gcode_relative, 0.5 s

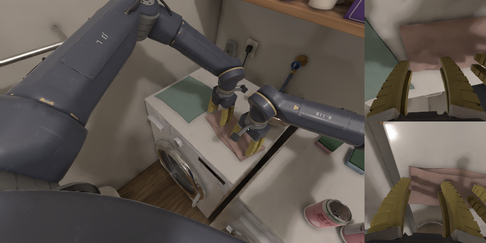R 499 -79 40, 0 0 -100, 64 76 0, 68. L 606 47 41, -1 0 -100, -64 -77 0, 69. Head 21 52. Camera 90 27 628, 57 22 -79, 36 -93 0

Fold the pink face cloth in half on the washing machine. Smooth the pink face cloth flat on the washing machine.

T1 G91 G1 X42.4 Y-21.7 Z-4.5 A0.0 B0.0 C0.0 S6.7
T2 G91 G1 X28.7 Y-37.6 Z-4.2 A0.2 B-0.2 C0.2 S11.0
